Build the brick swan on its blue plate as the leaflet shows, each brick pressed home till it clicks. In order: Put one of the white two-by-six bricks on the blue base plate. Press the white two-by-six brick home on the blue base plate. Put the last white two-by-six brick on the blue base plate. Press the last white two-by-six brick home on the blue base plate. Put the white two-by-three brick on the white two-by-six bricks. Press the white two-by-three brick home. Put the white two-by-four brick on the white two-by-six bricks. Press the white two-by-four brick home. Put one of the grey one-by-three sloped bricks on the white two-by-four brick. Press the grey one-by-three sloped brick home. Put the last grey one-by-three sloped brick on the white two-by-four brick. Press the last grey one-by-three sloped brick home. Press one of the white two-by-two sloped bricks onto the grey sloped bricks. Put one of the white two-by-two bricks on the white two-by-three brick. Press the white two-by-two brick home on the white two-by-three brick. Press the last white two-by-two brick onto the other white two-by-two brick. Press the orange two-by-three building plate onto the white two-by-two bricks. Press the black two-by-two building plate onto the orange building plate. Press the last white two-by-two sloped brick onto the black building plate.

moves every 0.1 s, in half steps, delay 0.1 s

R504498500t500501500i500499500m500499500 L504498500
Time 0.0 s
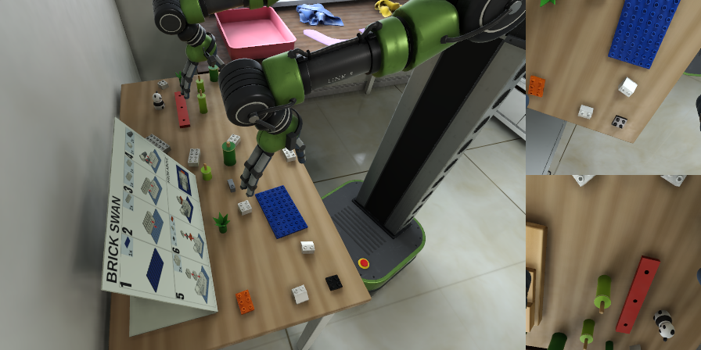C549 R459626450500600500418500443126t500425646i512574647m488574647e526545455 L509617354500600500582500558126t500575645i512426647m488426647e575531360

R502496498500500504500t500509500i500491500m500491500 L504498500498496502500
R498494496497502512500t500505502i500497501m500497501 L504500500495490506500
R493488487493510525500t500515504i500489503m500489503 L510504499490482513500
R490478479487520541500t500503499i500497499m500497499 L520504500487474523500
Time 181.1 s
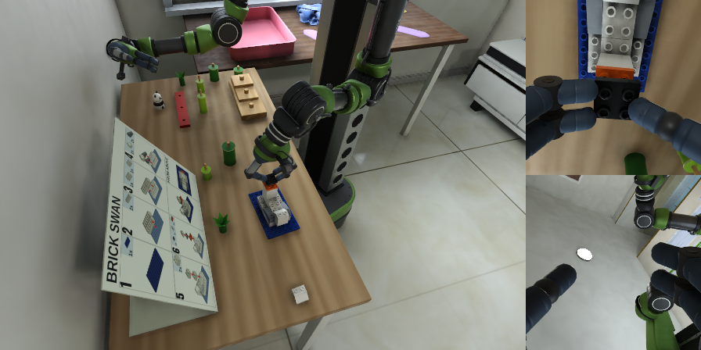C549 R415607448569487429563558551057t500462645i512537646m488537647e470610516 L508649375501600501407501464021t500519629i512481631m488481631e580618442

L504504502498498504500
L506508503495498506500
L506512503
L506514503
L502514502
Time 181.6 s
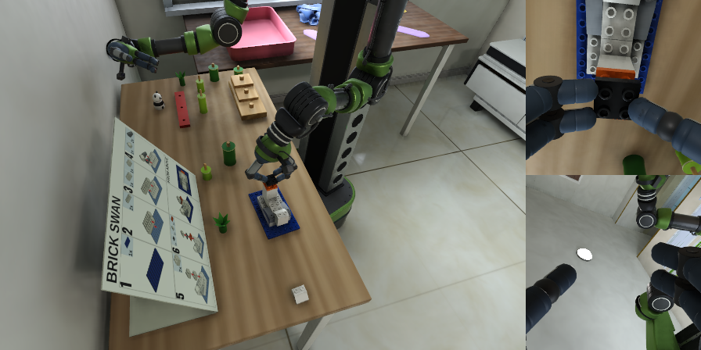C549 R415607448569487429563558551057t500462645i512537646m488537647e470610516 L508650375499600499407499463021t500519629i512481631m488481631e582618444

L502512500
L502508500
hold
hold
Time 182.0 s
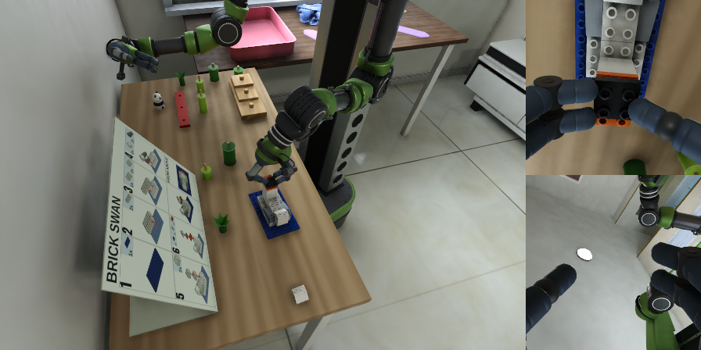C549 R415607448569487429563558551057t500462645i512537646m488537647e470610516 L508652375499600499407499463021t500519629i512481631m488481631e582618444

hold
L502504500
L502508502
L502512502
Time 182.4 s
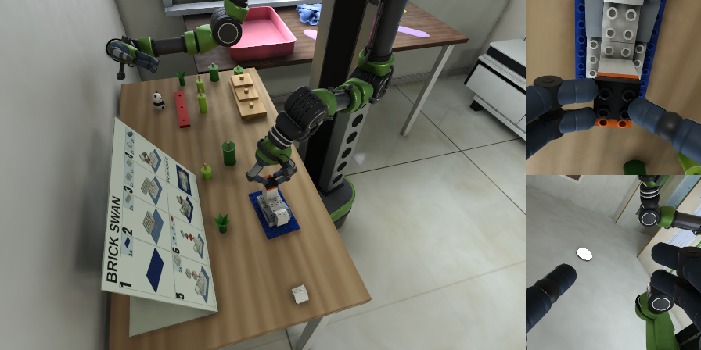C549 R415607448569487429563558551057t500462645i512537646m488537647e470610516 L509652375499600498407498463021t500519629i512481631m488481631e582618445

L504518504
L504522504
L506524505502502498500
hold
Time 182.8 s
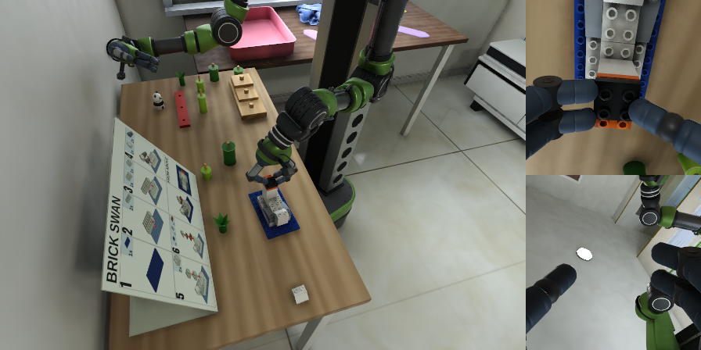C549 R415607448569487429563558551057t500462645i512537646m488537647e470610516 L509653375498600498407498463021t500519628i512481630m488481630e583618445

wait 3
L504516502502500498500
L504510502
L504504500500500500500
L502498500
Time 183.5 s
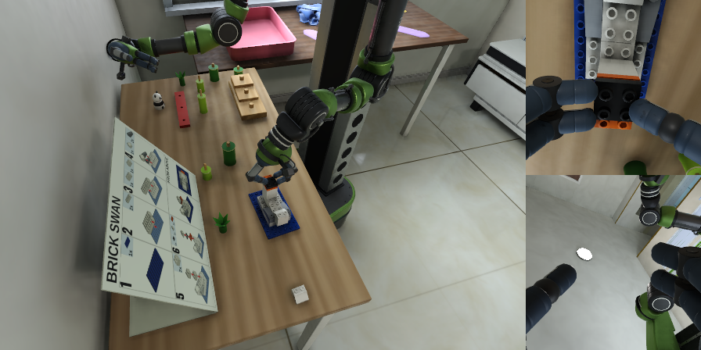C549 R415607448569487429563558551057t500462645i512537646m488537647e470610516 L509653375498600498407498463021t500520628i512481630m488481630e582618445

L502494500
L502490500
hold
hold
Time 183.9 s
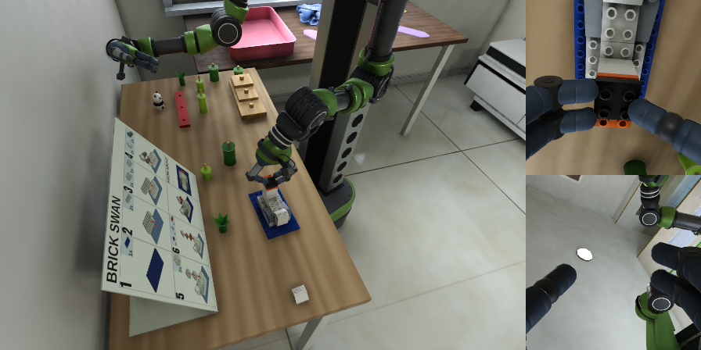C549 R415607448569487429563558551057t500462645i512537646m488537647e470610516 L509652375498600498407498463020t500519628i512481631m488481631e582618445

L502496500
hold
hold
hold
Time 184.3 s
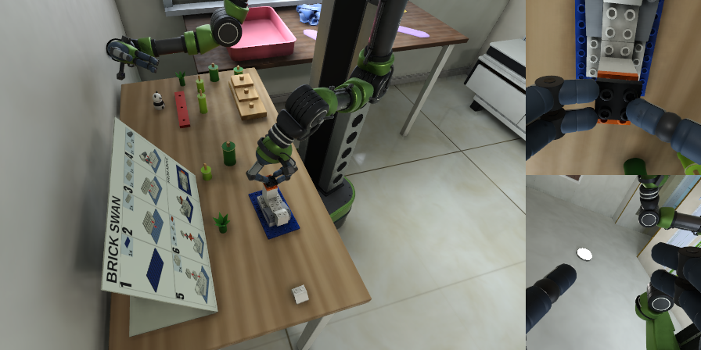C549 R415607448569487429563558551057t500462645i512537646m488537647e470610516 L509651375498600498407498463018t500517628i512482631m488482630e582618445

hold
L502500502502500498500
L502504502t500495498m500505497
L502506502
L502506500
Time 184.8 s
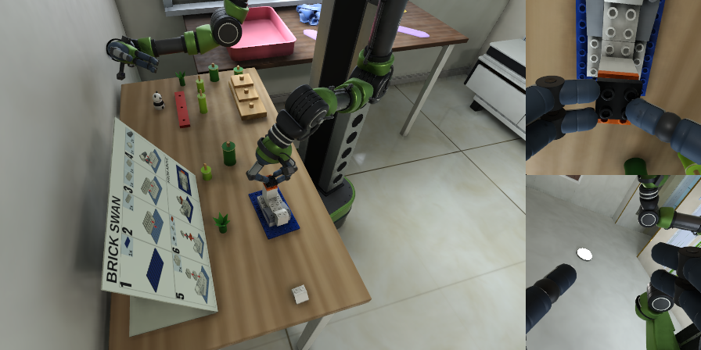C549 R415607448569487429563558551057t500462645i512537646m488537647e470610516 L509652376499600499407499463018t500517628i512482631m488482630e582618444

hold
hold
hold
L504504500495500509500
L506508503490498517500
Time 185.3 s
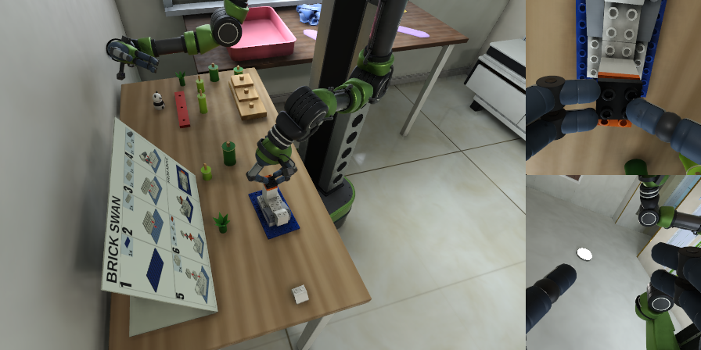C549 R415607448569487429563558551057t500462645i512537646m488537647e470610516 L509652375499600499407499463018t500517628i512483631m488482630e582618445

L508512503
L507516505
L506520505
L506522505
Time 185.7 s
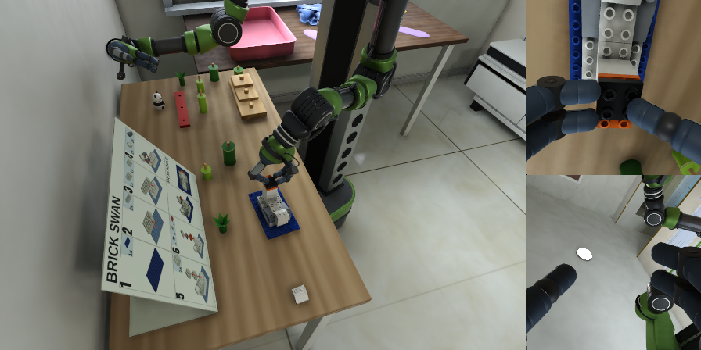C549 R415607448569487429563558551057t500462645i512537646m488537647e470610516 L509653376492599494408490463018t500518628i512483630m488483629e586617449

Lt500494498m500504499
hold
hold
L504508502t500497499i500502499m500502500
L502500500500502498500t500501500i500501500m500501500
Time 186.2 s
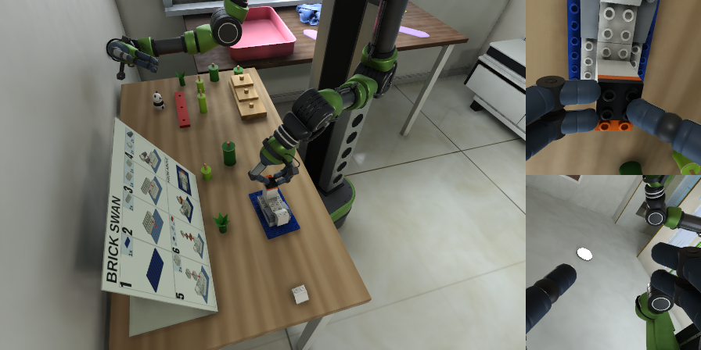C549 R415607448569487429563558551057t500462645i512537646m488537647e470610516 L509654376491599494408489463018t500518627i512483630m488483629e586617449

L502496500t500502500i500498500m500498500
L502492500t500503500i500497500m500497500
L502482500t500504500i500495500m500495500
L502470498t500509501i500490500m500491500
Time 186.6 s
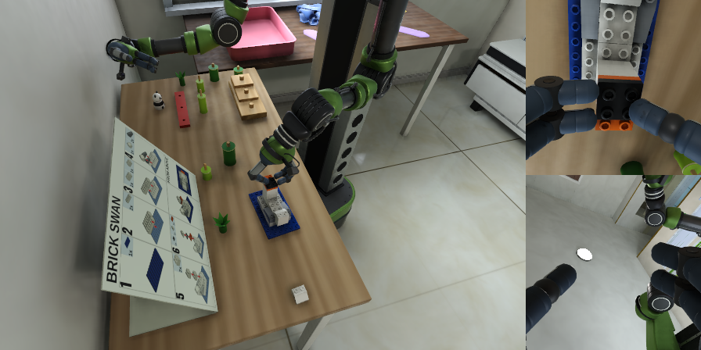C549 R415607448569487429563558551057t500462645i512537646m488537647e470610516 L509653376492599494407490464023t500521627i512481630m488480630e586617449

L506450483t500510502i500490501m500490501
L511436457502500498500
L522448414502500496500i500495500
L531474373503500494500
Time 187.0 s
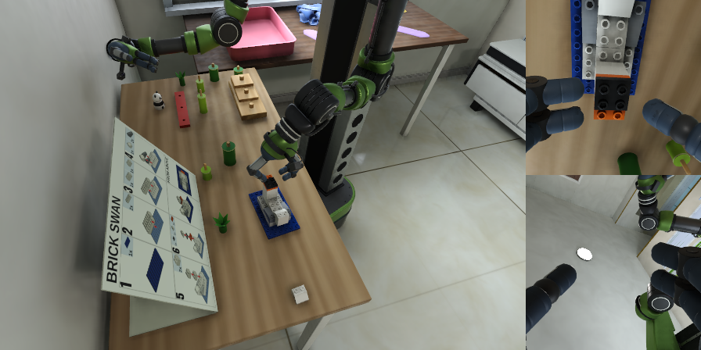C549 R415607448569487429563558551057t500462645i512537646m488537647e470610516 L510645372492600494407491464041t500530629i512472631m488472630e583618447

L538502345505502494500t500501500i500499500m500499500
L541518334505502493500
L543528334505502493500
L543536336503502492500
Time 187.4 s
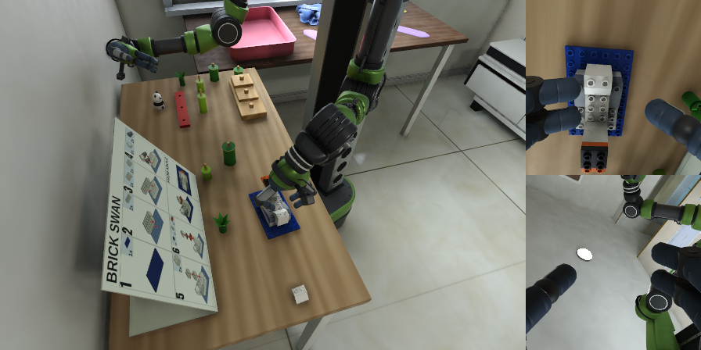C549 R415607448569487429563558551057t500462645i512537646m488537647e470610516 L517646343496600498407496464044t500531629i512470631m488470630e569618425

L540544340503502492500
L538552345503502492500
L533562369
L525568400500500496500
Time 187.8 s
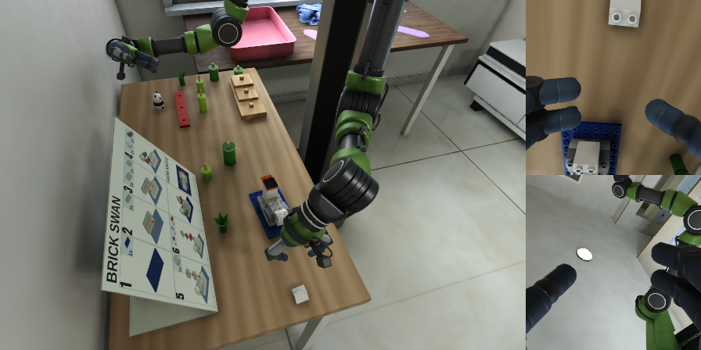C549 R415607448569487429563558551057t500462645i512537646m488537647e471610516 L523654316500600501406501465044t500531629i512470631m488470630e564613404

L517562442
L507550473
L503530494
hold
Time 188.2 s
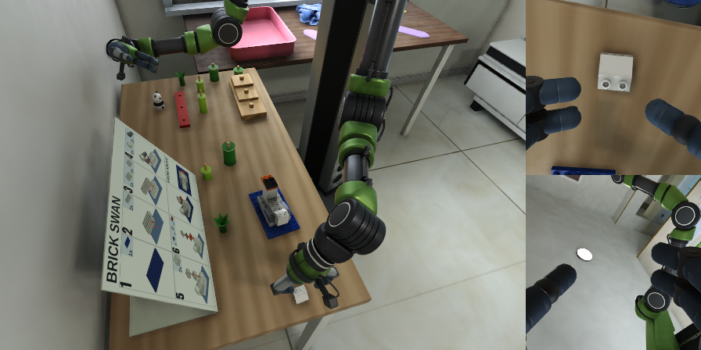C549 R415607448569487429563558551057t500462645i512537646m488537647e471610516 L525663308501600501406502465044t500531629i512470631m488470630e564611398

hold
L500500502
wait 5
L500498504
hold
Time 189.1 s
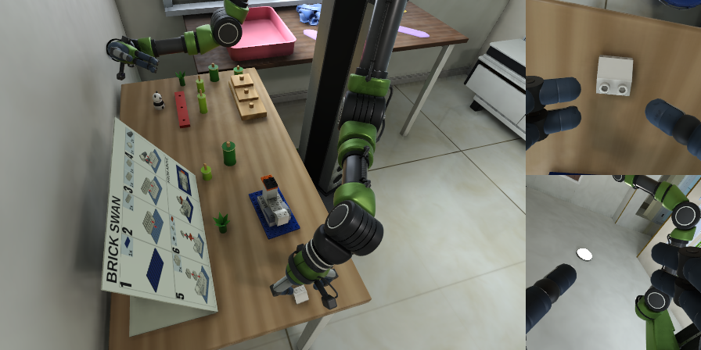C549 R415607448569487429563558551057t500462645i512537646m488537647e471610516 L525664309501600500406501465044t500531629i512470631m488470630e564611398

hold
L502498502
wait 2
L502520500
L502540500
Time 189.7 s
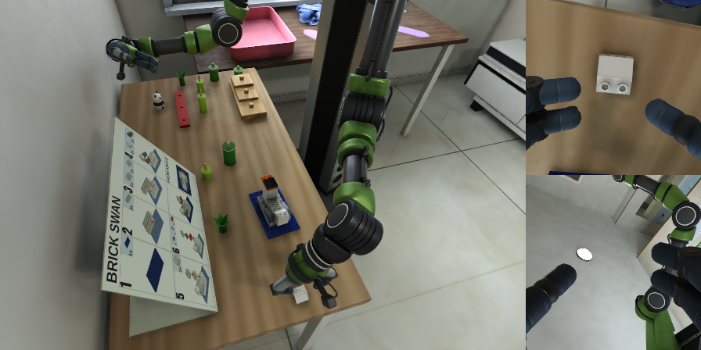C549 R415607448569487429563558551057t500462645i512537646m488537647e471610516 L525665309501600500406501465044t500531629i512470631m488470630e564611398

L502554502
L500550502
L500538502
L500526502
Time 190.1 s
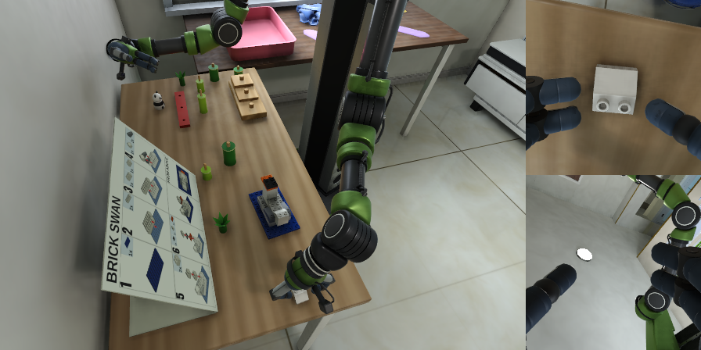C549 R415607448569487429563558551057t500462645i512537646m488537647e471610516 L525673309501600501406502465044t500531629i512470631m488470630e564611398

hold
L502506502
hold
hold
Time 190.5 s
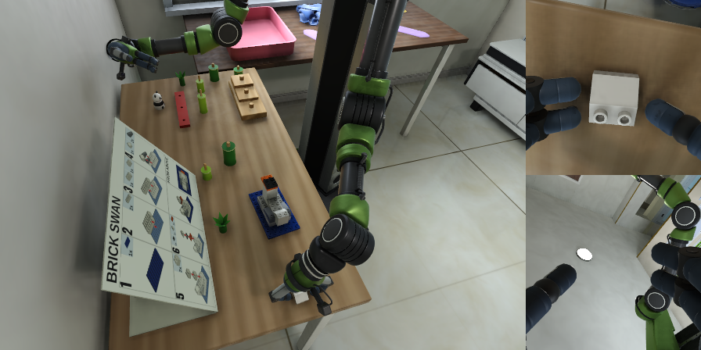C549 R415607448569487429563558551057t500462645i512537646m488537647e471610516 L525675309501600500406501465044t500531629i512470631m488470630e563611398

hold
Lt500496500i500504500m500504500
Lt500495500i500505500m500505500
Li500505500
Lt500495500i500505500m500505500
Lt500495500i500505500m500505500
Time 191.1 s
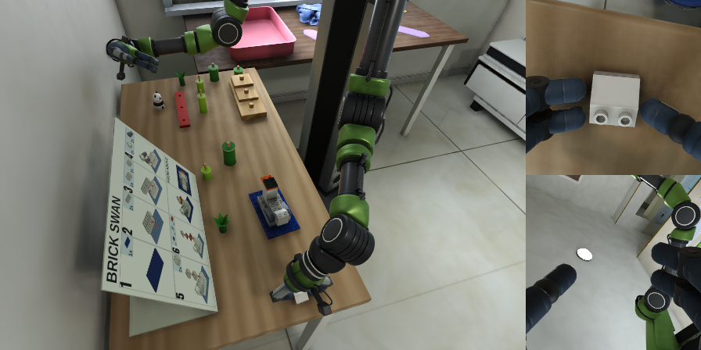C549 R415607448569487429563558551057t500462645i512537646m488537647e471610516 L525675309501600500406501465035t500526629i512475631m488475630e563611398

Li500505500m500505500
Li500505500m500505500
Lt500497499i500502499m500502499
Lt500491495i500505497m500505497
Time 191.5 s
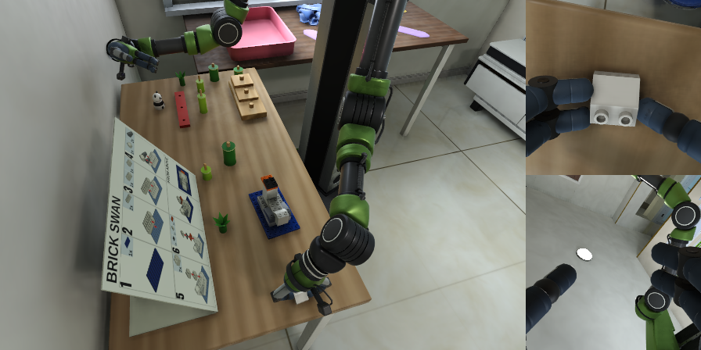C549 R415607448569487429563558551057t500462645i512537646m488537647e471610516 L525675309501600500406501465028t500524630i512478631m488478631e563611398

Lt500486492i500509495m500509495
Lt500486492i500510495m500510495
L502496500t500486493i500511495m500511495
L502494500t500487494
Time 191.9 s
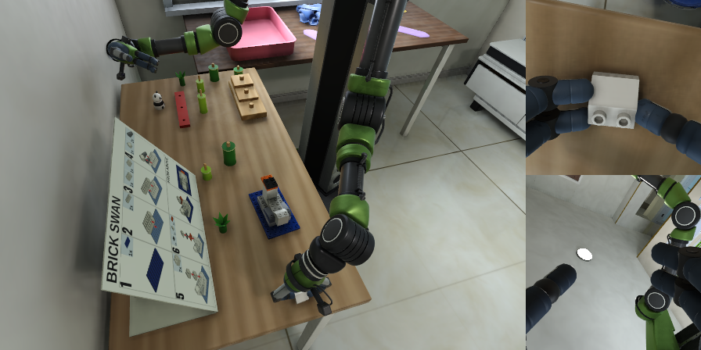C549 R415607448569487429563558551057t500462645i512537646m488537647e471610516 L525675309501600500406501465026t500521628i512478630m488478630e563611398

L500492500
L500490502
L500482502
L502472504
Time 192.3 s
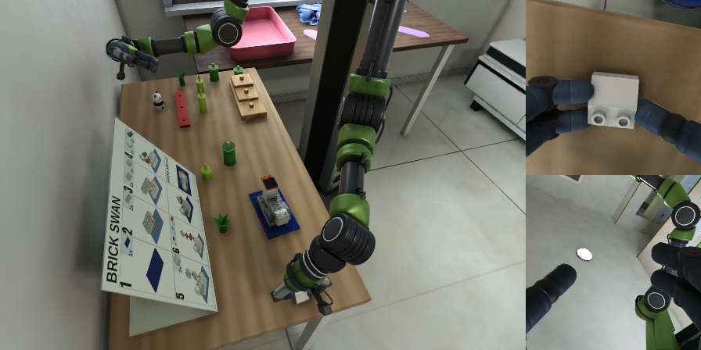C549 R415607448569487429563558551057t500462645i512537646m488537647e471610516 L525674309501600500406501465025t500521628i512478630m488478630e563611398

L499448510
L495426526
L486414557
L478412590
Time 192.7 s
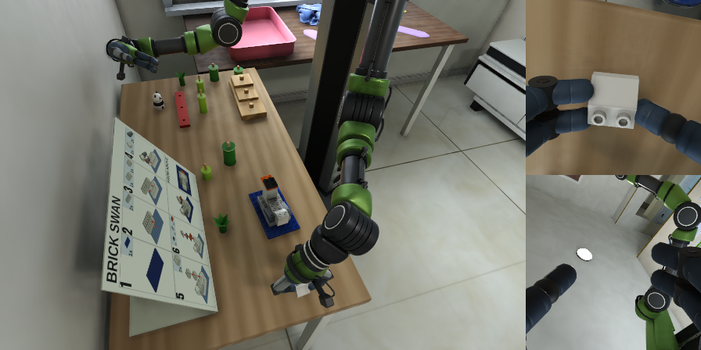C549 R415607448569487429563558551057t500462645i512537646m488537647e471610516 L524663312501600500406501465025t500521628i512478630m488478630e564612402

L473420618
L469428631
L466436639
L466442641502498500500
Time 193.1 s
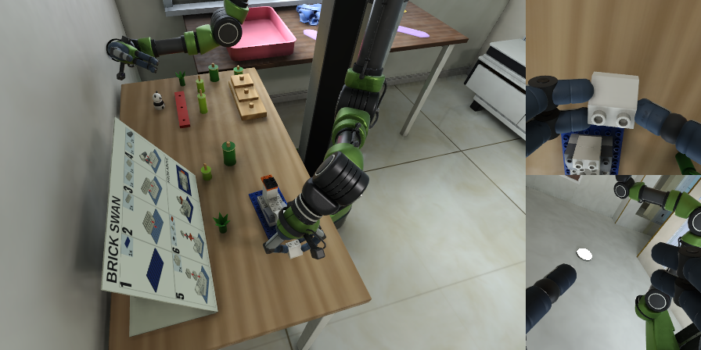C549 R415607448569487429563558551057t500462645i512537646m488537647e471610516 L519651333501600500406501465025t500521628i512478630m488478630e566617417

L466448643
L466454643
L465460645
L466470641
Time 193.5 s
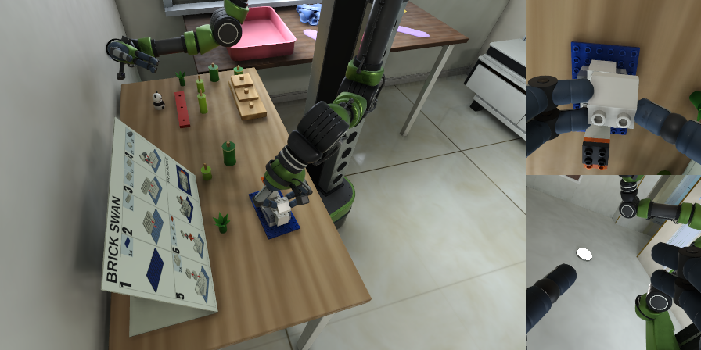C549 R415607448569487429563558551057t500462645i512537646m488537647e470610516 L513643357501600500407501464025t500521628i512478630m488478630e571619431

L470490625502498500500
L477514600t500488495i500512495
L487528563
L494532532
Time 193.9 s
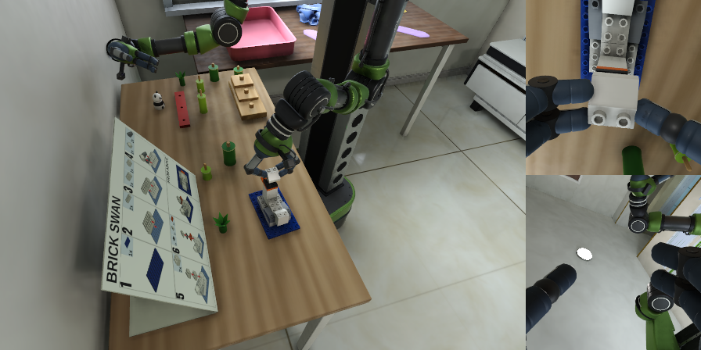C549 R415607448569487429563558551057t500462645i512537646m488537647e470610516 L508643375502600500407502463025t500521628i512479630m488478630e578619440

L499522510
L502512502
hold
hold
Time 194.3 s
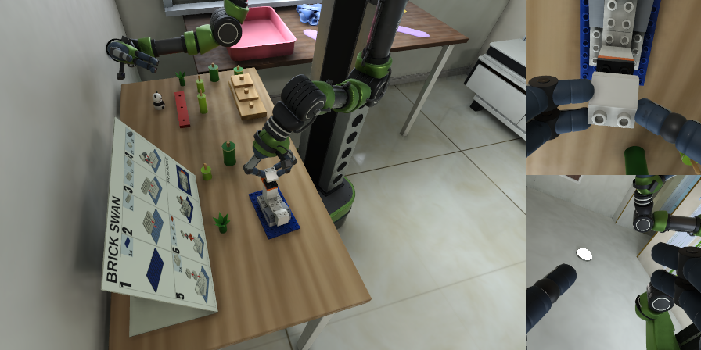C549 R415607448569487429563558551057t500462645i512537646m488537647e470610516 L508646376501600501407502463025t500521628i512479630m488479630e580618441

L502500500
hold
hold
hold
L502500498
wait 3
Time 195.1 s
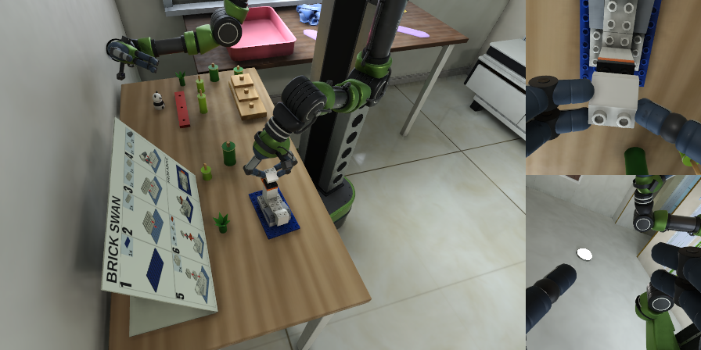C549 R415607448569487429563558551057t500462645i512537646m488537647e470610516 L508646376501600501407502463025t500521628i512479630m488479630e580618441

L502506500498502496500
L502514500499502492500
L500518500
L502518500
L502516502
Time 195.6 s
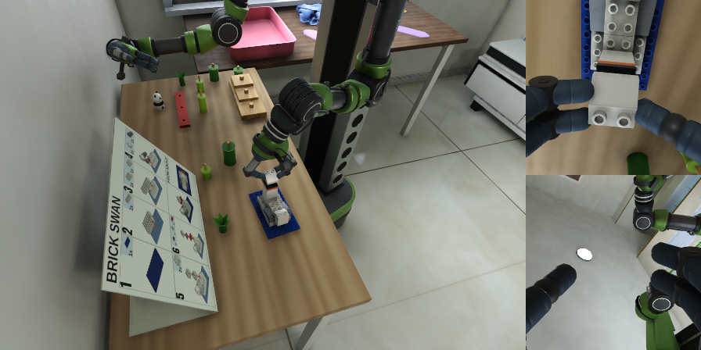C549 R415607448569487429563558551057t500462645i512537646m488537647e470610516 L508649376505600500407505464025t500521628i512479630m488479630e579619441

L502512502
hold
L502502500
hold
